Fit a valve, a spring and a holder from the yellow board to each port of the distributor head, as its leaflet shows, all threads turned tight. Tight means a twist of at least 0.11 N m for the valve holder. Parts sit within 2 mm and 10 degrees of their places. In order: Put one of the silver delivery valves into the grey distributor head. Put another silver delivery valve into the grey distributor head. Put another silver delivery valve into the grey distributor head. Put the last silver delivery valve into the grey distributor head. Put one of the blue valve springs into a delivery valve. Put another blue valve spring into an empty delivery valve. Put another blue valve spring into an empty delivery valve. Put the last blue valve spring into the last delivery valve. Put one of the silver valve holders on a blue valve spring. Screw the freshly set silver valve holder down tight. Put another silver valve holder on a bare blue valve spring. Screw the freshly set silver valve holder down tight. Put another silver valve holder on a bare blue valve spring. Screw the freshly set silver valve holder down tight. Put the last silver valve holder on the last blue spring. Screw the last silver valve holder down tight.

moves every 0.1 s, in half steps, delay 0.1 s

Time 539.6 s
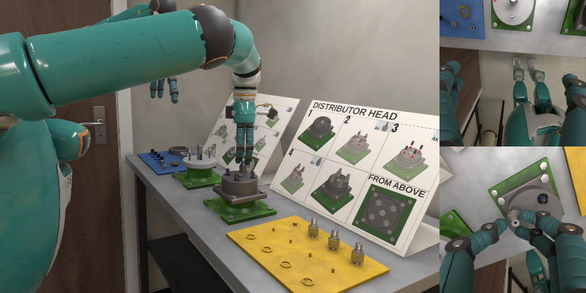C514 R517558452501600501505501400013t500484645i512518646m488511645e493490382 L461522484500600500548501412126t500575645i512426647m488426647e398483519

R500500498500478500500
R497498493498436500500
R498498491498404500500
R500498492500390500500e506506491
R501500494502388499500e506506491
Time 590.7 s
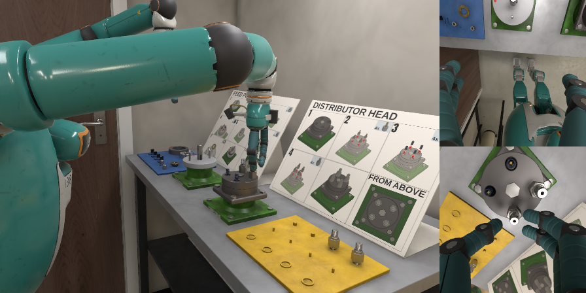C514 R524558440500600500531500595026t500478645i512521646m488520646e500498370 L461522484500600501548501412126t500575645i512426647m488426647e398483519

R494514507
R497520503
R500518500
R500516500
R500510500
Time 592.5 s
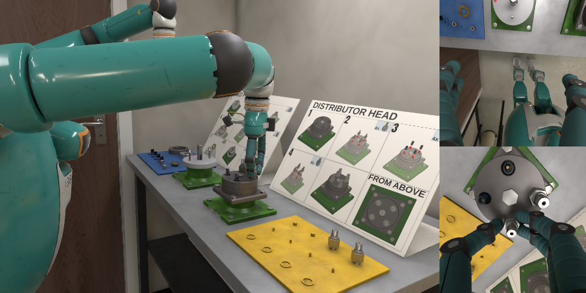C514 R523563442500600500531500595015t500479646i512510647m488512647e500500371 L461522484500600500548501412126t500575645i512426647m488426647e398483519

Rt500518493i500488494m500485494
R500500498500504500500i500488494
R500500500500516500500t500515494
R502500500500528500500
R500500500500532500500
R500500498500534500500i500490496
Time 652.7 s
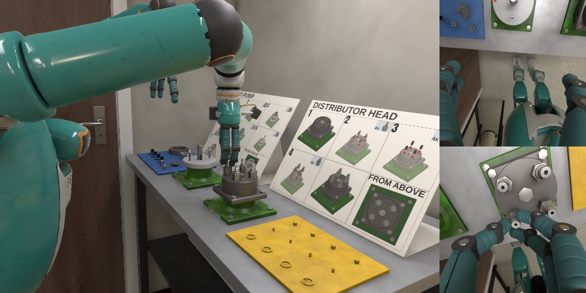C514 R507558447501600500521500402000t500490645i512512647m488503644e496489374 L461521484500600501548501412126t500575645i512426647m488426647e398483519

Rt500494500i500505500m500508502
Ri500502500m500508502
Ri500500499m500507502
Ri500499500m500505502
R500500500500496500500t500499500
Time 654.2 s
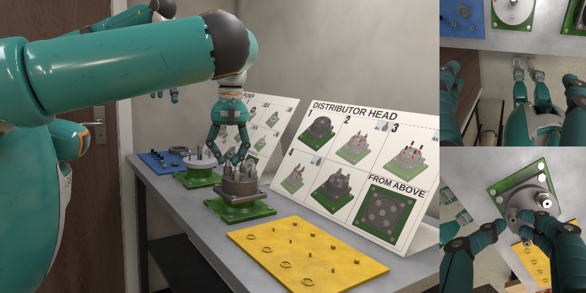C514 R508557445500600500599500516016t500483645i512516647m488515647e499494371 L461522484500600501548501412126t500575645i512426647m488426647e398483519

R506500501500388498500
R505500503500388498500e501506502
R503500505500388500500
R503500505500388500500
R503500505500390498500e499508504
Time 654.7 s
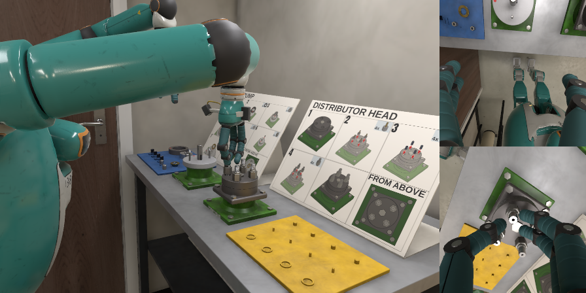C514 R509557445500600500537500593016t500483645i512516647m488515647e499497372 L461522484500600500548501412126t500575645i512426647m488426647e399483519

R501500504502390499500
R499500506500388500500
R499502506500388500500e498506508
R499500506500388498500
R497498503502390499500
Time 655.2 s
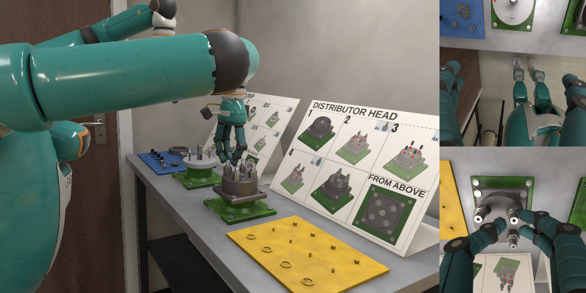C514 R509557447499600500440500580016t500483645i512516647m488515647e499499373 L461522484500600500548501412126t500575645i512426647m488426647e398483519

R495500503500390498500
R495500503500388498500e500502502
R495500503500388498500
R494500501500388498500
R494502499500388498500
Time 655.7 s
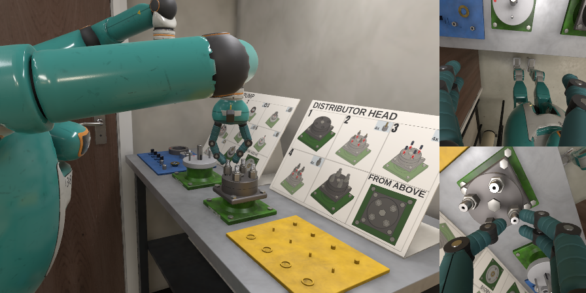C514 R508557448500600500401500490016t500483645i512516647m488515647e499501374 L461522484500600500548501412126t500575645i512426647m488426647e399483519

R495502497500390500500e500502498
R495502497500390500500
R497500497502392499500t500503500i500497500m500497500
R499502498500424498500t500505500i500494500m500495500
R500500500500468500500t500505500m500495500
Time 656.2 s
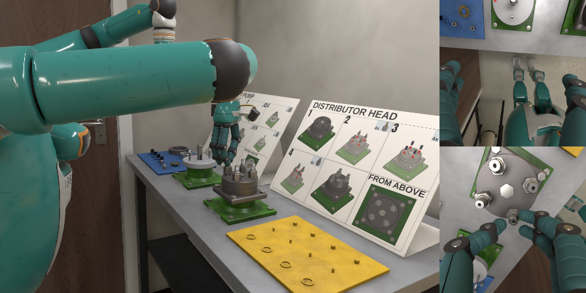C514 R507557447500600500456500410015t500484645i512516647m488515647e499503373 L461521484500600501548501412126t500575645i512426647m488426647e398483519

Rt500505500i500494500m500494500
Rt500505500i500499500m500494500
Rt500505500m500494500
R500500500t500502499i500496498m500499499
Rt500506497i500491497m500496498
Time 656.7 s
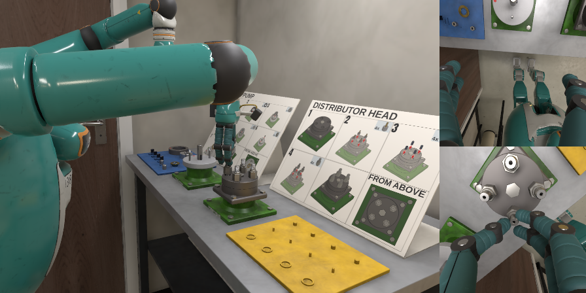C514 R507557447500600500469500405003t500490646i512512648m488507647e499503373 L461521484500600501548501412126t500575645i512426647m488426647e398483519

R500500498500504500500t500508496i500490496m500496497
R500500500500540500500t500507496i500491497m500497498e500492500
R501500502500586500500t500506497i500493497
R503500503500612502500t500507497
R505500503500618502500t500506498i500493498m500500501e497494503
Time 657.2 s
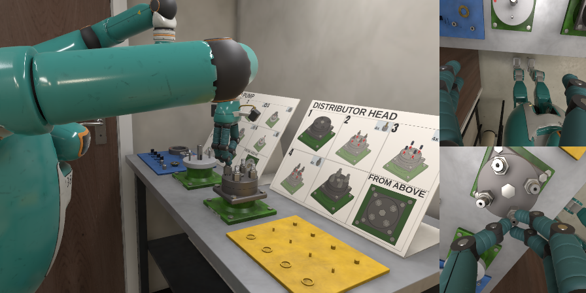C514 R507558447500600500442500419000t500490645i512510647m488503644e499502373 L461522484500600500548501412126t500575645i512426647m488426647e399483519

R506500501500620502500
R504500501500620502500t500507497i500491497m500499500
R506500499500620502500t500508497i500489496m500498499e500492502
R506500499498618501500t500509495i500488495m500497498
R504500499498620500500t500511495i500487495m500496498
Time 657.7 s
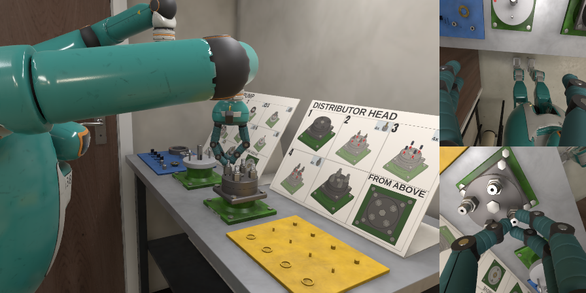C514 R508558447500600500401500515000t500491645i512511647m488503645e499501374 L461522484500600501548501412126t500575645i512426647m488426647e398483519

R505500497500620500500t500511494i500486494m500496498e501492496
R505500497500620500500t500512494i500485494m500496498
R503500495500620502500
R501500494500620502500e499488494
R501500494500620500500
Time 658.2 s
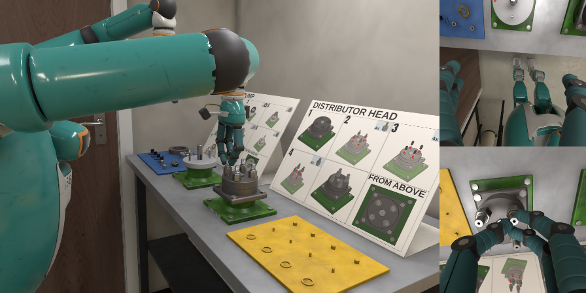C514 R509558446500600500468500595000t500492645i512511647m488501643e499499373 L461521484500600501548501412126t500575645i512426647m488426647e398483519

R499500496500620500500
R499500496500618502500e501490496
R499500496500618502500
R499500498498620500500
R497500497498620500500e496484499
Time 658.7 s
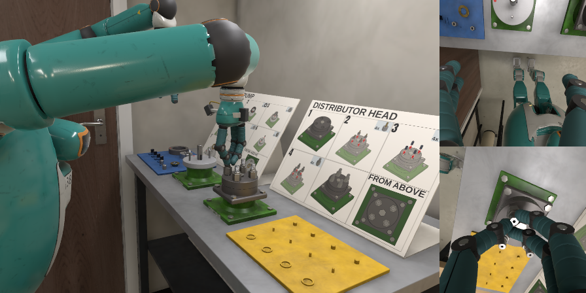C514 R508558445500600500569500572000t500491645i512511647m488501643e499496371 L461522484500600500548501412126t500575645i512426647m488426647e399483519

R496500499500620502500
R498500500500620502500
R498500501500620502500e495486503
R498500501498620501500
R497500503498620501500
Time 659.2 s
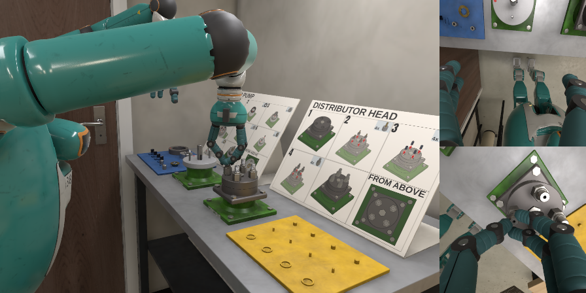C514 R507558445500600500596500471000t500491645i512511647m488500643e498493371 L461522484500600500548501412126t500575645i512426647m488426647e398483519

R497502503498620501500e494486507
R499500504500616500500t500511495i500487494m500498499
R500500502500580500500t500508496i500488495m500499500
R500500500500534500500t500510496i500487495
Rt500507498i500490496m500501501
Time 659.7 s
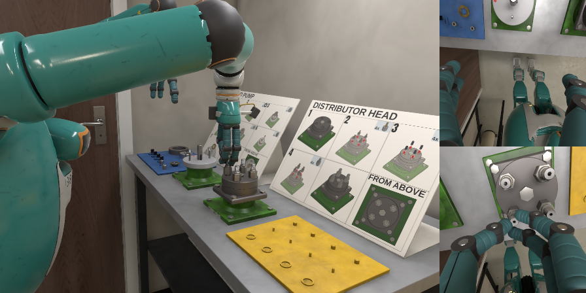C514 R507558446500600500528500404000t500491645i512511647m488501643e497490373 L461522484500600500548501412126t500575645i512426647m488426647e398483519

Rt500505498i500492497m500502501
Rt500504498i500493497
Rt500502499i500497499m500501500
Rt500500499i500501500m500499500
Rt500499500i500502500m500501500
Rt500497500i500503500m500502500
Rt500496500i500504500m500504500
Rt500494500i500505499m500510501
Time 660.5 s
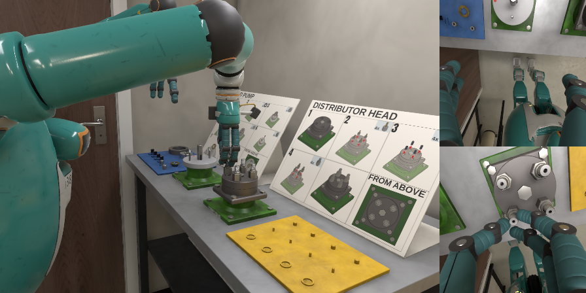C514 R506558446500600500525500403003t500488646i512513648m488503644e497489373 L461522484500600500548501412126t500575645i512426647m488426647e398483519

Rt500496500i500503499m500510501
Ri500501499m500509502
hold
R500500500500498500500m500503501
R500500498500464500500
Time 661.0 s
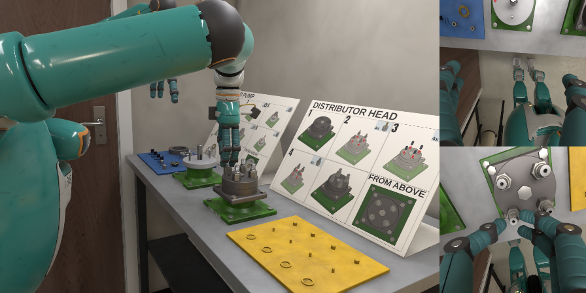C514 R506558446500600500525500403015t500483646i512516646m488514646e497490373 L461522484500600501548501412126t500575645i512426647m488426647e398483519

R501498496500420500500
R501498494500396500500m500501500e504506493
R503498495500390498500
R505498497500390498500
R505500497500390500500
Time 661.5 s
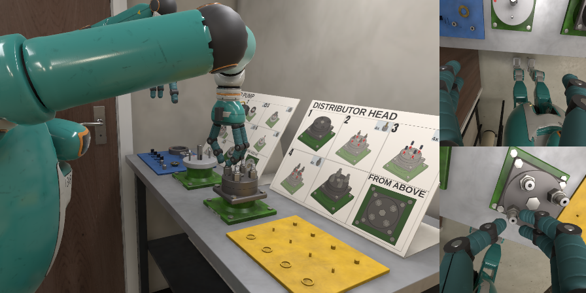C514 R507557445500600500586500449016t500483646i512516646m488515646e498491372 L461522484500600500548501412126t500575645i512426647m488426647e398483519

R505500497500388500500e503510497
R506502499502388499500
R506500501502390499500
R504500501500390500500e502510500
R506500501500390498500
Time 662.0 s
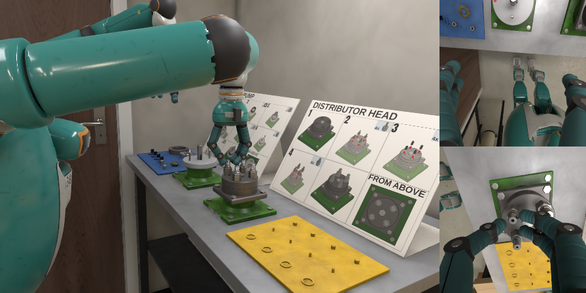C514 R508557445500600500588500547016t500483646i512516646m488516646e499495371 L461522484500600501548501412126t500575645i512426647m488426647e398483519

R505500503500388498500
R503500503500388498500e499508504
R503500505500390498500
R503500505500390498500
R501504506500390500500e501508506
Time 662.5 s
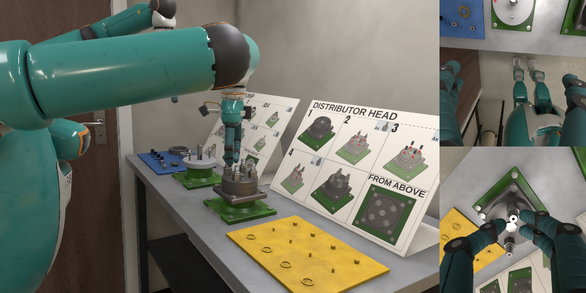C514 R509557446500600500506500600016t500483646i512516646m488516646e499497372 L461521484500600501548501412126t500575645i512426647m488426647e398483519

R499500506500388500500
R499498506500388498500
R497498505500390498500
R497500503500390498500e499504504
R497500503500390498500
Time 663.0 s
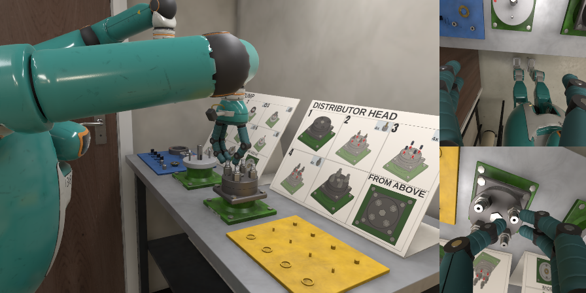C514 R509557447500600500418500557016t500483646i512516646m488516646e499500374 L461521484500600501548501412126t500575645i512426647m488426647e398483519

R495500503500390498500
R493502503500388500500e500504500
R494500501500388500500
R496500499500390498500
R495502497500390498500
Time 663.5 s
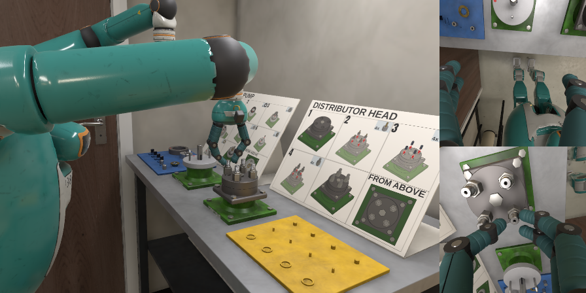C514 R508557448500600500408500460016t500483646i512516646m488516646e499501374 L461522484500600500548501412126t500575645i512426647m488426647e399483519

R495502497500388500500e501502496
R497500497502392500500t500503500i500498500m500498500
R499500498502426499500t500505500i500495500m500495500
R499500498500470498500t500505500
R500500500500494500500t500505500i500495500m500495500
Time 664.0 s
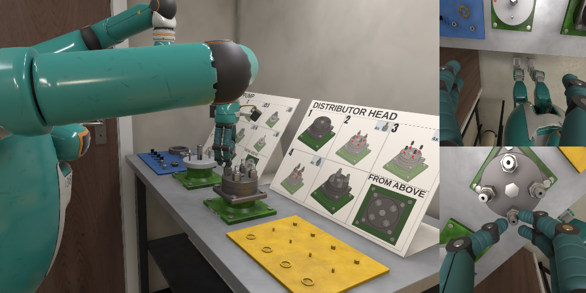C514 R507558447500600500469500405010t500486646i512514647m488513647e500503373 L461522484500600500548501412126t500575645i512426647m488426647e398483519

Rt500505500i500495500m500495500
Rt500501500i500495500m500495500
Ri500500499m500495500
Rt500504499i500497499m500499500
Rt500510496i500494497m500496498
Rt500514494i500489496m500493496
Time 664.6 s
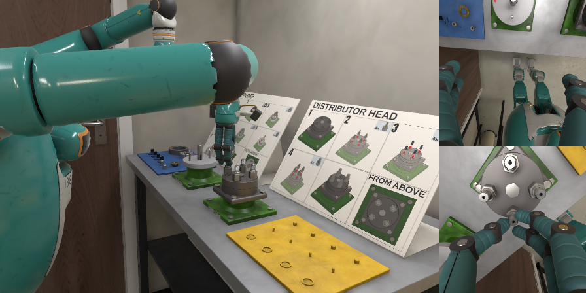C514 R507558447500600500469500405003t500488646i512511647m488506647e500503373 L461522484500600501548501412126t500575645i512426647m488426647e398483519

R500500500500504500500t500515493i500488495m500492496
R500500500500540500500i500487495
R502500500498586501500e497492503
R503500503498612501500
R503500503500620502500
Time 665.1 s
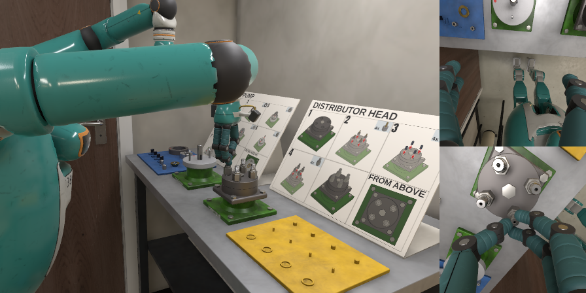C514 R507558447500600500443500418000t500491645i512510647m488501644e499502373 L461522484500600500548501412126t500575645i512426647m488426647e398483519

R504500501500620502500
R504500501500620502500e498490500
R504500501500620500500
R504500499500620500500
R504500499500618502500
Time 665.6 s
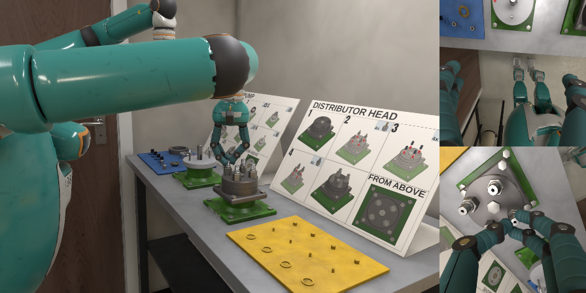C514 R508558447500600500401500514000t500492645i512511647m488501644e499501374 L461521484500600501548501412126t500575645i512426647m488426647e398483519

R504500499500618502500e499490498
R505500497500620500500
R503500497500620500500
R503500497500620502500e501490494
R503500497500620502500
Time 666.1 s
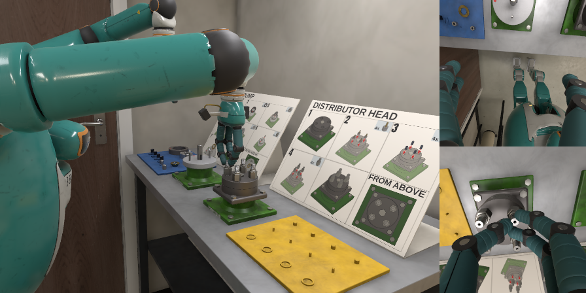C514 R509558446500600500467500594000t500492645i512511647m488501644e499499373 L461521484500600501548501412126t500575645i512426647m488426647e398483519

R501500496500620500500
R501500496500620500500
R500500498500620500500e499486498
R500500498498620500500
R500500498498620501500
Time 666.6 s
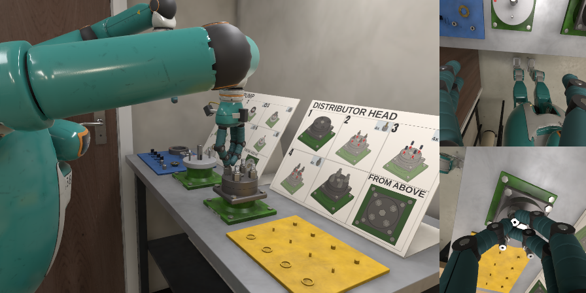C514 R508558445500600500569500572000t500492645i512511647m488501644e499497371 L461521484500600501548501412126t500575645i512426647m488426647e398483519

R499500498500622502500e496486499
R499500498500622500500
R498500500498620500500
R498502500498620501500e497486503
R500500500500620502500
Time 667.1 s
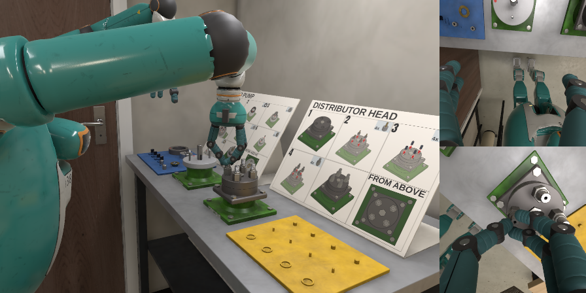C514 R507558446500600500596500471000t500492645i512511647m488501644e498494372 L461522484500600500548501412126t500575645i512426647m488426647e398483519

R500500502500620502500
R500500502498616501500e492484506
R498500500498580501500t500512494i500486494
R499500498500534500500
R499502498500508500500
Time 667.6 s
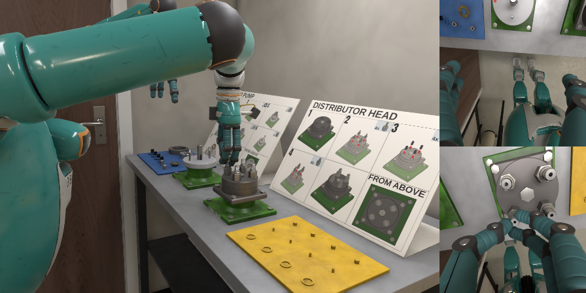C514 R507558447500600500528500404000t500492645i512511647m488501644e497490373 L461521484500600500548501412126t500575645i512426647m488426647e398483519

hold
R500500500500500500500
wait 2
R499500498
Rt500511495
Rt500505498i500494498m500499500
Rt500499500i500501500m500501500
